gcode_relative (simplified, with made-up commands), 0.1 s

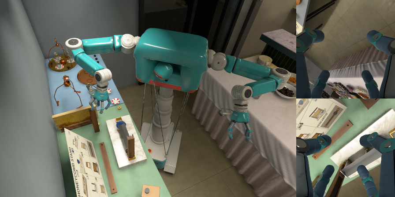R 405 -327 308, 25 -11 -96, -57 79 -24, 58, tips 0 -36 123, 36 0 123, 0 36 123, -35 0 123. L 418 431 382, 53 22 -82, -64 -54 -55, 82, tips 0 48 123, 48 0 123, 0 -47 123, -48 0 123. Base. Camera 1057 110 1160, -68 -16 -71, -27 96 4

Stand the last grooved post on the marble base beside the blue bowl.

T1 G91 G1 X-8.2 Y-16.3 Z-0.4 A-0.1 B-0.6 C0.0 S58.7
T2 G91 G1 X0.0 Y0.0 Z0.0 A0.0 B0.0 C0.0 S81.7
